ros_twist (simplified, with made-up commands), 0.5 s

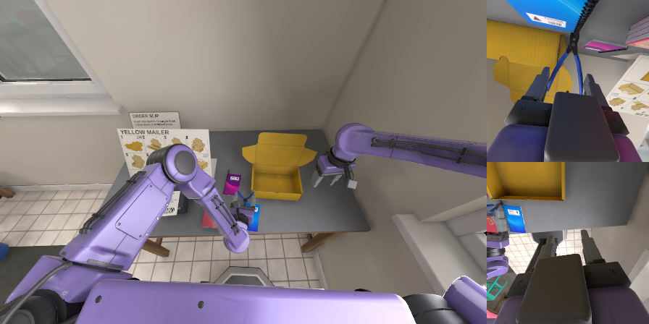R 442 -268 253, 0 1 -100, 16 -99 0, 50. L 454 8 85, 93 -11 -34, 12 99 1, 68. Base. Camera 126 3 753, 62 2 -79, 4 -100 0

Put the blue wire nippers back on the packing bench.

right_twist: {linear: {x: 0.000, y: 0.000, z: 0.000}, angular: {x: 0.00, y: 0.00, z: 0.00}}
right_gripper: {position: 0.050}
left_twist: {linear: {x: 0.000, y: -0.001, z: 0.008}, angular: {x: 0.00, y: 0.00, z: 0.00}}
left_gripper: {position: 0.065}
cmd_vel: {linear: {x: 0.000, y: 0.000}, angular: {z: 0.000}}
